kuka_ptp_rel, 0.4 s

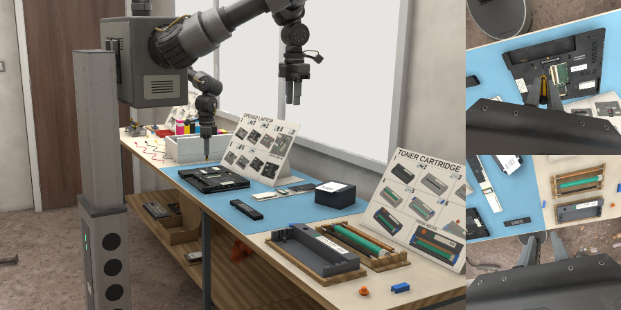R joints 128 40 -124 123 -69 20 -12, 449 -291 1242, 0 0 -100, -1 -100 0, 30. L joints 72 42 -102 112 -72 -22 129, 413 280 955, 0 0 -100, 48 88 0, 14. Torso joints 931. Base. Camera -498 -1609 1457, 47 85 -24, 88 -48 0

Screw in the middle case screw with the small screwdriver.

R: PTP_REL {A1 0.00, A2 -0.13, A3 0.00, A4 -0.30, A5 -0.04, A6 0.18, A7 -0.18}
L: PTP_REL {A1 1.50, A2 -0.50, A3 -3.07, A4 0.29, A5 2.21, A6 0.08, A7 -35.00}
L: GRIP(0.0)
SET_torso({t1 -0.9})
